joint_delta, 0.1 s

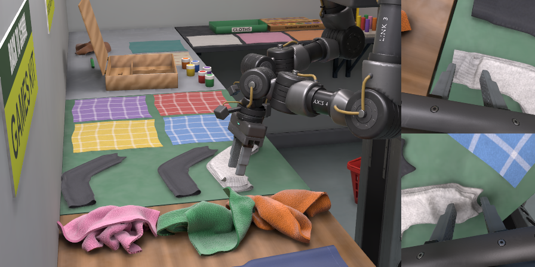R joints -25 5 -19 115 1 -82 63, 245 -160 819, 10 10 -99, -69 -71 -14, 40. L joints 7 15 -62 106 27 -90 42, 353 84 854, 24 2 -97, 10 -99 1, 40. Torso joints 931. Base. Camera 705 1404 1437, -18 -92 -34, -98 20 -1

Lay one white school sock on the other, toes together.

R502499501491500506499500 L500500501500500500499500 B500500500
